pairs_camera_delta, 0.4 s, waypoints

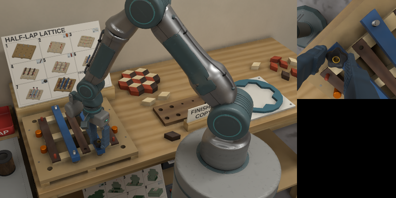R -202 154 1408, -3 80 60, -83 -35 43, 39. Base. Camera 1077, 2 -80 -60

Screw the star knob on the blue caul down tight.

position x=+14 y=-5 z=+7 rotation rx=-1.2 ry=+39.4 rz=+29.8 grip=-8 | base forward=+0 left=+0 turn_left=+0.0
